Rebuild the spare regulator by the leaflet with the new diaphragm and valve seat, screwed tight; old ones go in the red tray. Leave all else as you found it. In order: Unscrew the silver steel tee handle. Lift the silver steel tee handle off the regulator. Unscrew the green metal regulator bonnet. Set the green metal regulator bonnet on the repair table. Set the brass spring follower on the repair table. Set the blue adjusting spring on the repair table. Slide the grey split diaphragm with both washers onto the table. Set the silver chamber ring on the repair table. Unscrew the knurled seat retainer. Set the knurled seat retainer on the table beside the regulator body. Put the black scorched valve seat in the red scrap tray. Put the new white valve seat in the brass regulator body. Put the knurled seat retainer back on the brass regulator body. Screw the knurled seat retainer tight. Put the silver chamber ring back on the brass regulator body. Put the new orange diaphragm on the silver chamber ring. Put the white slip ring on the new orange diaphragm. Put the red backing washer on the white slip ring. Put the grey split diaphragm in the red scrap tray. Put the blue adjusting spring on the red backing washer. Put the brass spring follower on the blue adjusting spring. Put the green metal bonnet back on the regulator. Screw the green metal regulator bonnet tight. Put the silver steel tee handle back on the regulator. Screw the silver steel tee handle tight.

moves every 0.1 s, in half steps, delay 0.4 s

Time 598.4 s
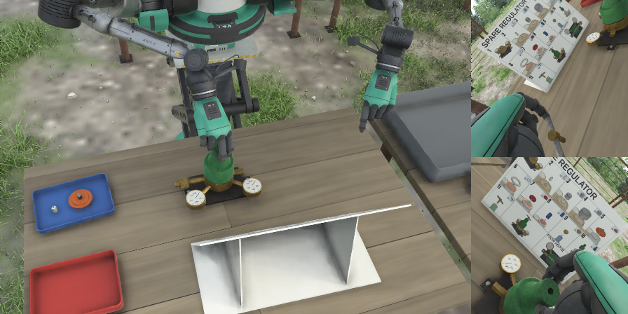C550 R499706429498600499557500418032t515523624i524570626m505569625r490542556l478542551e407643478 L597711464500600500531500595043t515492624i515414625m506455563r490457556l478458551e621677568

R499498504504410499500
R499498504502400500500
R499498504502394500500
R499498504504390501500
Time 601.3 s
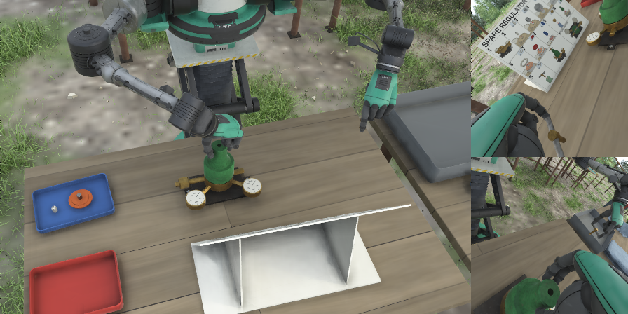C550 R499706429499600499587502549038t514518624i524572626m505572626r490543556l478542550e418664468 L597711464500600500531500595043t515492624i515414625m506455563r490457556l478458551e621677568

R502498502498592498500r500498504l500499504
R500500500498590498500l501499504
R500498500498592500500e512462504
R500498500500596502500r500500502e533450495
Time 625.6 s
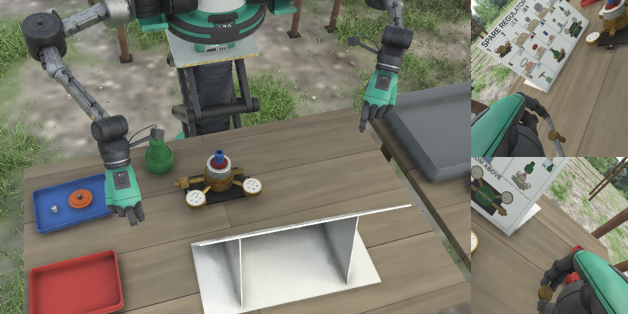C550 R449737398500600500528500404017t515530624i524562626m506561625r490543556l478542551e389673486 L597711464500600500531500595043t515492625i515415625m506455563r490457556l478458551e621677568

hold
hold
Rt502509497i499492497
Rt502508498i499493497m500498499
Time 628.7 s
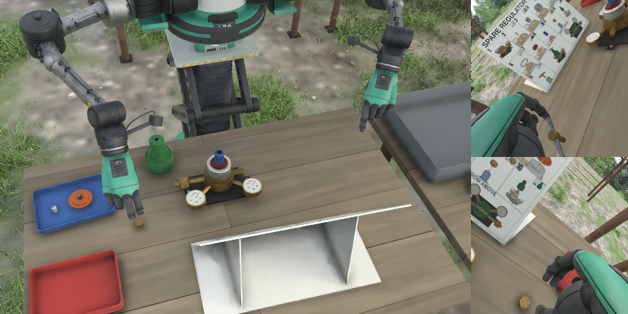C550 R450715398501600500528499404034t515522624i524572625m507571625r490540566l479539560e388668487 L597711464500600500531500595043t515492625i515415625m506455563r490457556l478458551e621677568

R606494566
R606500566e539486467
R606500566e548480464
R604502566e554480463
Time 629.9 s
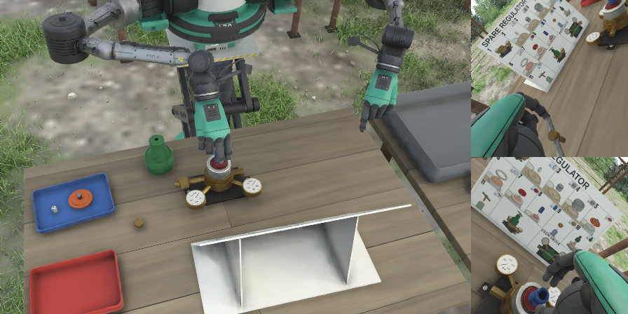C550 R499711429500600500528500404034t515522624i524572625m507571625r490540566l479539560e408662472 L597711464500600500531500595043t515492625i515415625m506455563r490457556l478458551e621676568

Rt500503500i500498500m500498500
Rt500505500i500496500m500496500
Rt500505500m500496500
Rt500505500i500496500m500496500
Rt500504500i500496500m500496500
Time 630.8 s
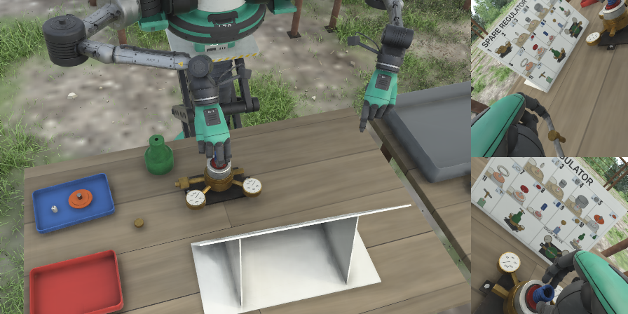C550 R499712429500600500528500404023t515528624i524567625m506566625r490540566l479539560e408663472 L597710464500600500531500595043t515492625i515415625m506455563r490457556l478458551e621676568

Rt501508498i499499499m500498499r500500498l500500498
Rt501514496i499497499m500497498r500500497l501500497
Rt501512497i499495499r500500497
Ri499494499m499495498r500500497l501501497
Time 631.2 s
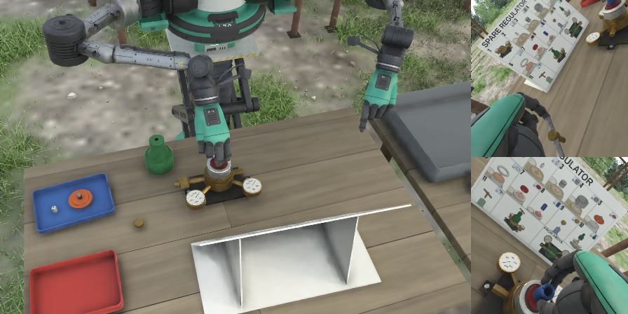C550 R499712429500600500528500404019t515528625i524563625m507562625r490540566l479539560e408663472 L597710464500600500531500595043t515492625i515415625m506455563r490457556l478458551e621676568

Rr500500497
Ri499494498r500500497l500500498
Rr500500497l500500498
hold
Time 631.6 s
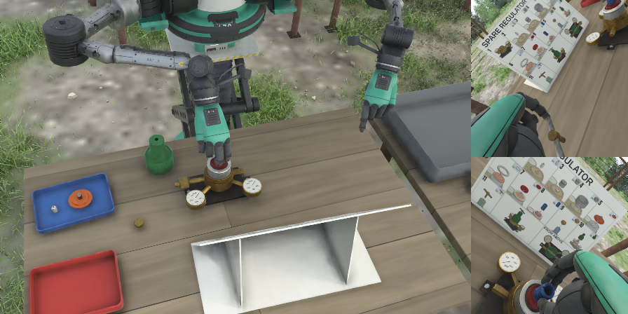C550 R499712429500600500528500404017t515532624i524564625m507563625r490540563l479539557e408663472 L597710464500600500531500595043t515492625i515415625m506455563r490457556l478458551e621676568

R500496500r500501497l500501498
R502480502
R508466511
R528470544t500510497r499501499l500501499
R547484580e534478487
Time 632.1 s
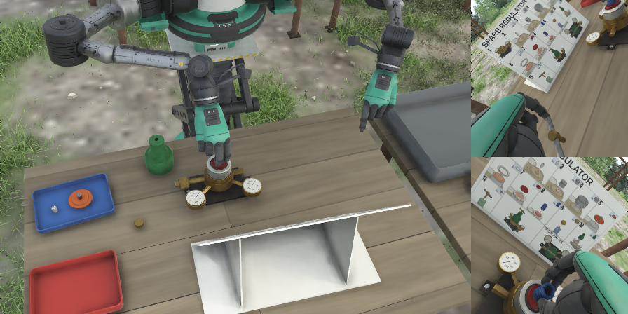C550 R499712429500600500528500404017t515531624i524564625m506562625r490540559l479540553e408663472 L597710464500600500531500595043t515492625i515415625m506455563r490457556l478458551e621676568

R558494599
R564500604r500502499
R564510604
R560524600e580492479
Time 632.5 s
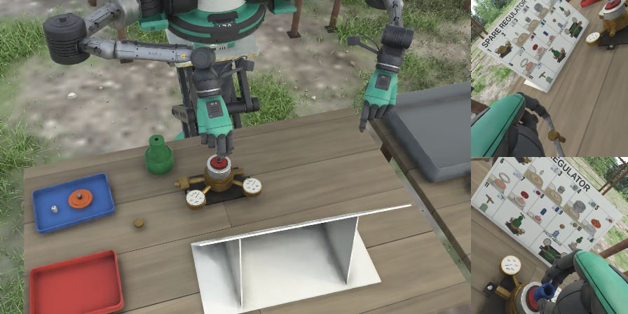C550 R503706435501600500528500404017t515531624i524564625m506562625r490541557l478541552e412660471 L597710464500600500531500595043t515492625i515415625m506455563r490457556l478458551e621676568

R545560577
R531592551
R515608524
R503606507e517546494
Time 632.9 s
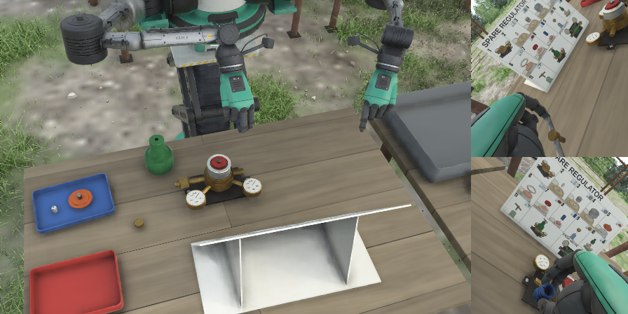C550 R517708457501600500528499404017t514532624i524564625m506562625r490543556l478541551e427657466 L597710464500600500531500595043t515492625i515415625m506455563r490457556l478458551e621676568

R498584502e508534497
R498556502e506526499
R500532500e502516498
R500516500
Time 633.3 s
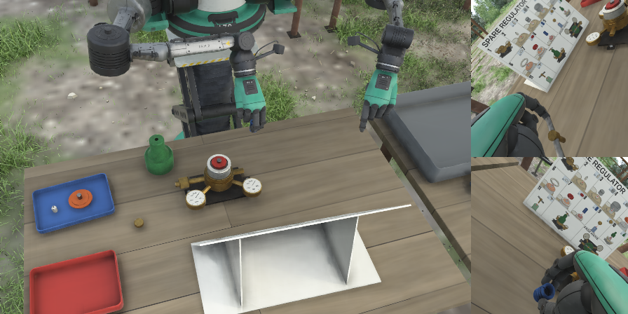C550 R522728467500600500528500404017t514532624i524564625m506562625r490543556l478541551e435667464 L597711464500600500531500595043t515492625i515415625m506455563r490457556l478458551e621676568

R500506500
hold
hold
Rt501508498i500496499m500497499
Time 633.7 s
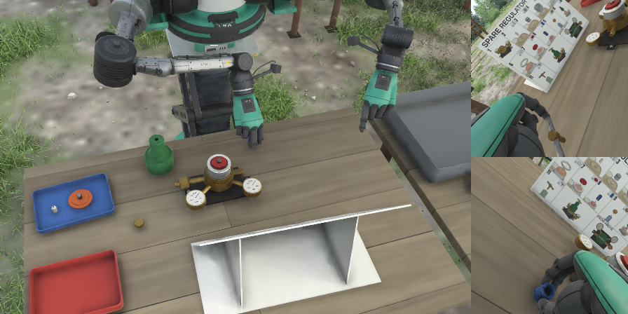C550 R522739467500600500528500404017t514532624i524564625m506562625r490543556l478541551e436671463 L597711464500600500531500595043t515492625i515415625m506455563r490457556l478458551e621677568

Rt500503500i500498500m500499500
Rt500499500i500501500m500501500
Rt500499500m500501500
Rt500498500i500502500m500502500
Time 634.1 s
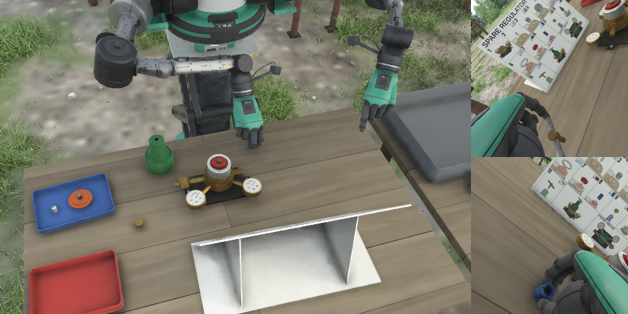C550 R522739467500600500528500404017t514531624i524564625m506562625r490543556l478541551e436671463 L597710464500600500531500595043t515492625i515415625m506455563r490457556l478458551e621677568

Rt500498500i500503500m500503500
Rt500494500i500506500m500506500r500499501l500499501
Ri500504500r500499502l500499504
Rt501496500r500498506l500499503
Rm501502500r500499504l501499506
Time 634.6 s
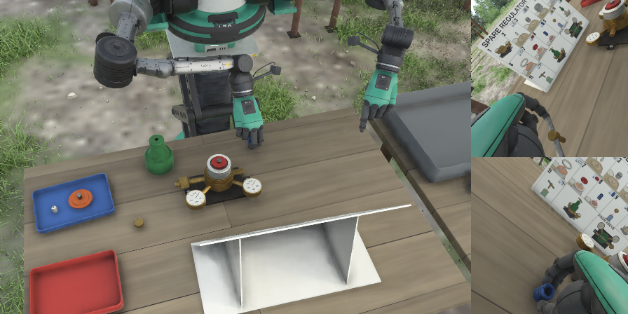C550 R522739467500600500528500404022t514529624i524567625m506565625r490543556l478541551e436671463 L597711464500600500531500595043t515492625i515415625m506455563r490457556l478458551e621677568

Rr500497504l501499504
Rr500498503l501499504
Rr500499503
hold
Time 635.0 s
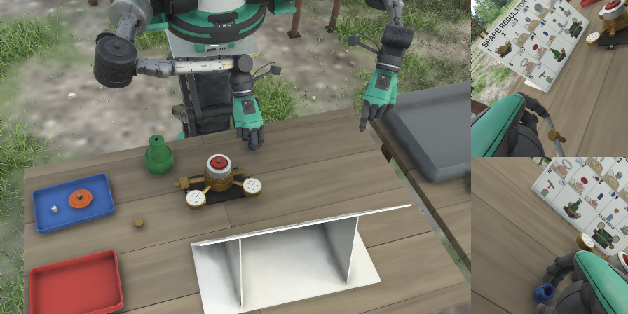C550 R522739467500600500528500404032t515523624i524570625m506570625r490541561l478540556e436671463 L597711464500600500531500595043t515492625i515415625m506455563r490457556l478458551e621677568

hold
R500482500r500501501
R500466500
R500458500r500501501
R498462502
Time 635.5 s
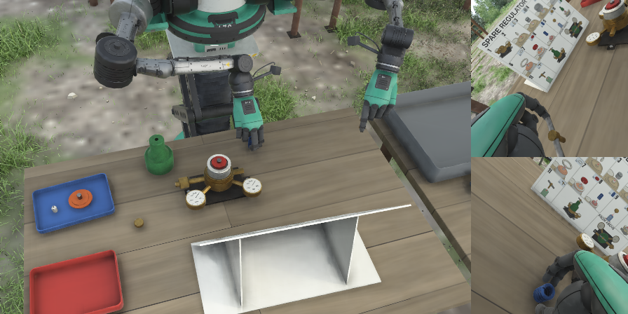C550 R522739467500600500528500404032t515523624i524570625m507571625r490539564l479539559e436671463 L597711464500600500531500595043t515492625i515415625m506455563r490457556l478458551e621677568

R498476500
R500492500
hold
hold
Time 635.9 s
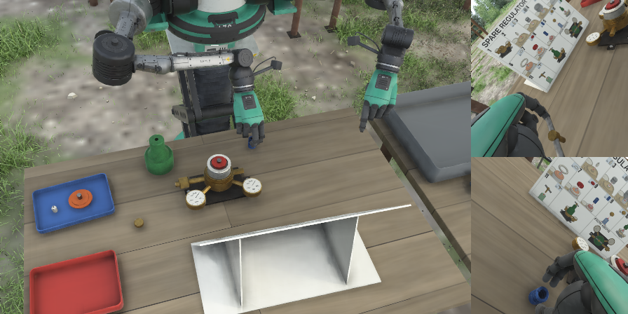C550 R522733467500600500528500404032t515523624i524570625m507571625r490540565l479539560e435668463 L597710464500600500531500595043t515492625i515415625m506455563r490457556l478458551e621677568

hold
Rt500496501i499505502m499496498
Rt500486502i497517502m498483487
Rt500474500i494527500m499475469
Rt500471498i493527497m501479461
Rt500479497i494517496m501491470
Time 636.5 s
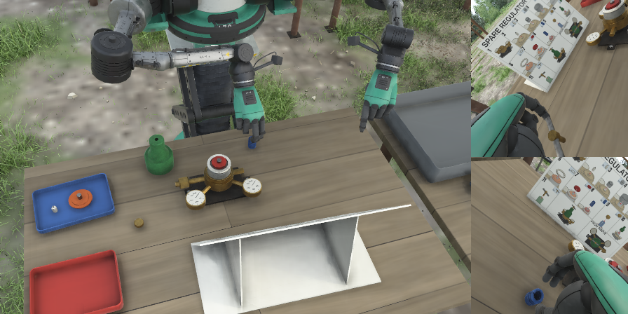C550 R522731467500600500528500404033t515523625i524571625m507571625r490540566l479539560e435667463 L597711464500600500531500595043t515492625i515415625m506455563r490457556l478458551e621677568

Rm501499482
Rm500500491
Ri500501500
hold
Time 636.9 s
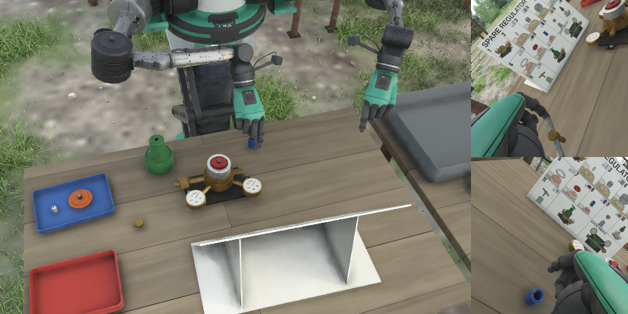C550 R522731467500600500528500404063t515494625i517601625m506544587r490540566l479539560e435667463 L597711464500600500531500595043t515492625i515415625m506455563r490457556l478458551e621677568

hold
R500480500t500502501i500497501
R498456498t500507501i500492502e493474503
R492430487t500512501i500489501e481462505
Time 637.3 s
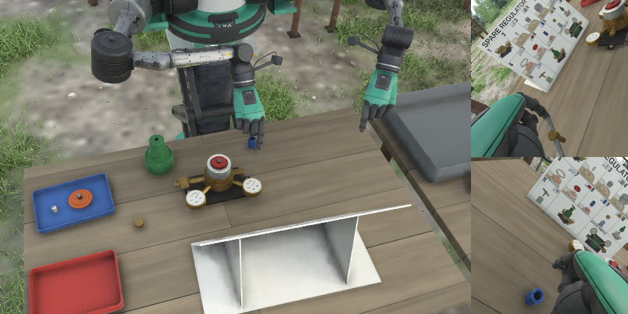C550 R522731467500600500528500404071t515488623i515606624m506543575r490540566l479539560e435667463 L597711464500600500531500595043t515492625i515415625m506455563r490457556l478458551e621677568

R482416471t500513501i500487499e464462509
R464430444i500489493e441474514
R449454418i500488486e424484519
R439480402t500501497i501489484
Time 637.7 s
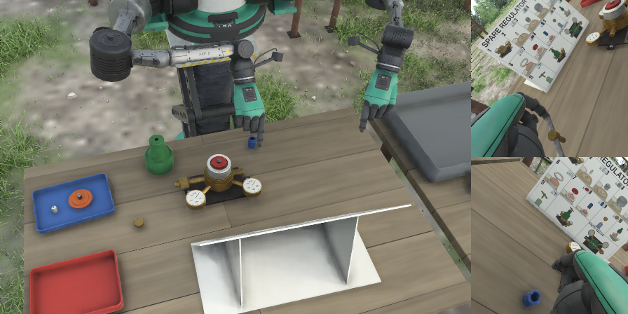C550 R522724466500600500528500404064t515492624i515599625m506543575r490540566l479539560e433662464 L597710464500600500531500595043t515492625i515415625m506455563r490457556l478458551e621676568

R438492398t500505493i501490490
R439500402t501510485i502490496
R446500411t501510484i501490499
R459504435t501510489i501495500
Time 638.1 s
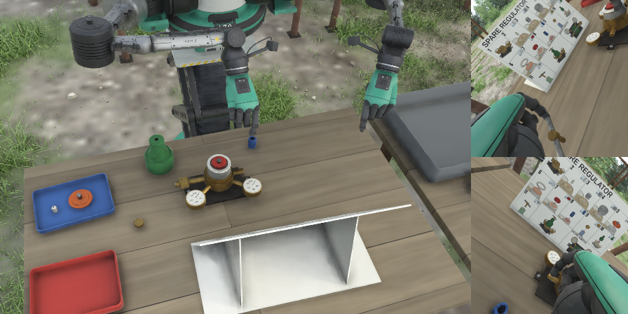C550 R514711452500600500528500404043t515504625i515581615m506543575r490540566l479539560e419659468 L597710464500600500531500595043t515492625i515415625m506455563r490457556l478458551e621676568

R474508460t501510495i501496500
R489506480t501510498i500498500
R497502493t500502500
Rt499499500i500497499m500500498r500500499l500500499
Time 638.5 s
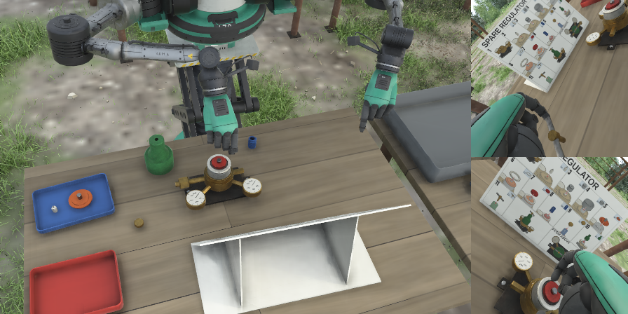C550 R501711432500600501528500404025t516515609i517568608m506543575r490540566l479539560e409662472 L597711464500600500531500595043t515492625i515415625m506455563r490457556l478458551e621676568

Rt500501500i500499500m500501500r500500501l500501500
Rt501504499r500500501l500500501
Rt501505500m500500501l500500501
Rt500501499i500498499r500500499l500500499
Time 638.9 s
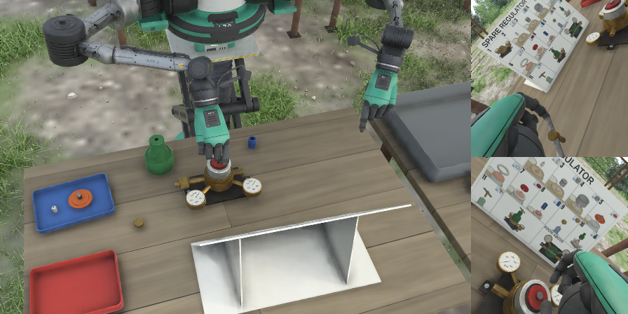C550 R499713428500600500528500404016t517524607i517566608m506543574r490540566l479539560e408663472 L597711464500600500531500595043t515492625i515415625m506455563r490457556l478458551e621676568

R502498502t500501500i500500501r500500499l500500499
Ri500498500
Rt500504499i500496498m500500498r500500498l501500499
Rt500501500i500501499m500501500r500500501l501500501
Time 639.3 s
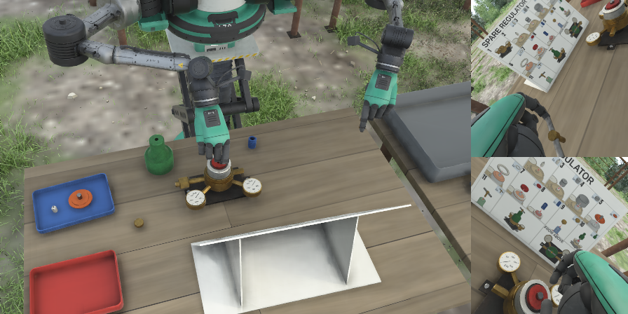C550 R499713428500600500528500404012t517527606i517566608m506543574r490540566l478539560e408663472 L597710464500600500531500595043t515492625i515415625m506455563r490457556l478458551e621676568

Ri500502500m500500501
R498506500l500500501
R498518500
R498528500e500502500
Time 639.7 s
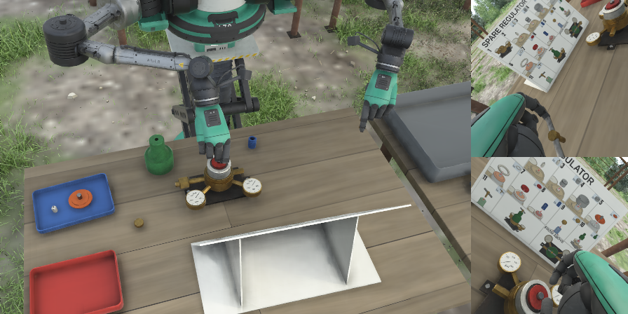C550 R499712429500600500528500404009t517529606i518563607m506543573r490540565l479539559e408663472 L597710464500600500531500595043t515492625i515415625m506455563r490457556l478458551e621676568

R498530498
R498520498
hold
hold
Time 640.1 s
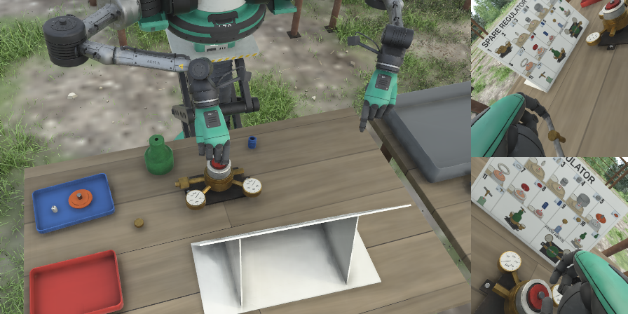C550 R499715429500600500528500404011t517529606i518565607m506543574r490540566l479539560e408664472 L597710464500600500531500595043t515492625i515415625m506455563r490457556l478458551e621676568

hold
hold
R500500502
R500504500
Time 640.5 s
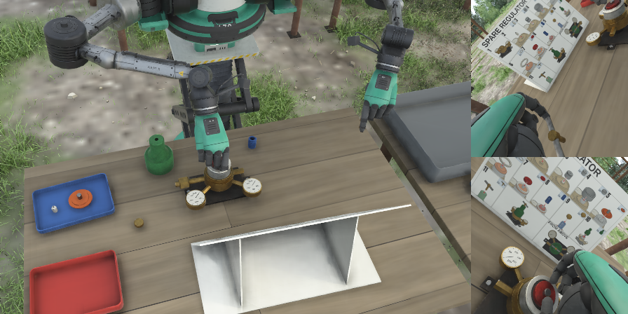C550 R499719428500600500528500404011t517529606i518565607m506543574r490540566l479539560e408664472 L597711464500600500531500595043t515492625i515415625m506455563r490457556l478458551e621676568

R500506500
R500508500
R500508502
R500508502
R500508502
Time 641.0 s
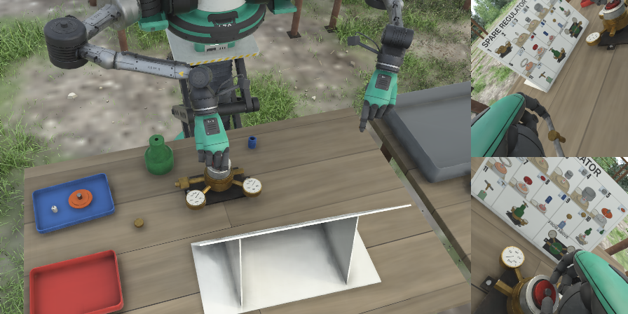C550 R499719428500600500528500404011t517529606i518566607m506543574r490540566l479539560e408665472 L597711464500600500531500595043t515492625i515415625m506455563r490457556l478458551e621676568

R500498500i499500501
hold
hold
hold
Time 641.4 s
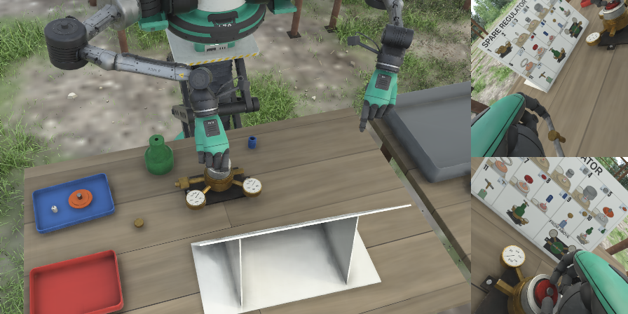C550 R499721428500600500528499404010t517529606i518565607m506543574r490540566l479539560e408665472 L597710464500600500531500595043t515492625i515415625m506455563r490457556l478458551e621676568

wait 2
Rt500505500i500495500
Ri501495500
R498500502i500495500
Ri500495500
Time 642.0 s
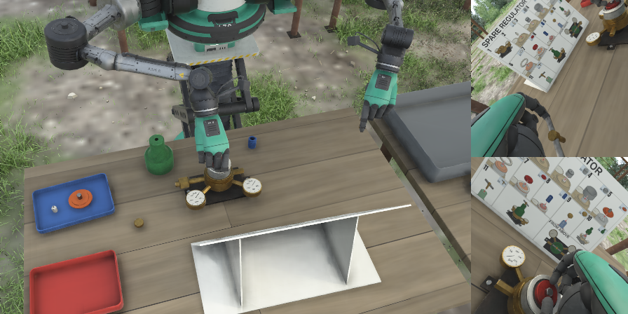C550 R499720428500600500528500404010t517529606i517565608m506543574r490540566l479539560e408665472 L597710464500600500531500595043t515492625i515415625m506455563r490457556l478458551e621676568

Ri500495500
R500500500t500502500i500495500
Rt500503500i500500499
Rt500500499i500499499
